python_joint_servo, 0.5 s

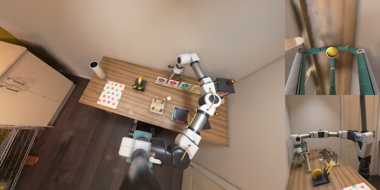R joints 102 32 -95 56 -87 89 -116, 723 -208 867, 2 0 -100, 77 -64 2, 40, tips 0 -26 199, 23 13 199, -23 14 199. Torso joints 248. Base. Camera 150 3 1745, 35 7 -93, 19 -98 0
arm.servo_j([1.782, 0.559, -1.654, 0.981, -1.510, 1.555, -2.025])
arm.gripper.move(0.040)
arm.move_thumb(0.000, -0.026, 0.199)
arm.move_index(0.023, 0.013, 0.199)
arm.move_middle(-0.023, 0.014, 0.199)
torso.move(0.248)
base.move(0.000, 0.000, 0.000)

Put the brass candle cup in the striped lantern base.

arm.servo_j([1.923, 0.585, -1.614, 1.019, -1.473, 1.714, -2.008])
arm.gripper.move(0.025)
arm.move_thumb(0.000, -0.013, 0.196)
arm.move_index(0.006, 0.004, 0.194)
arm.move_middle(-0.005, 0.003, 0.194)
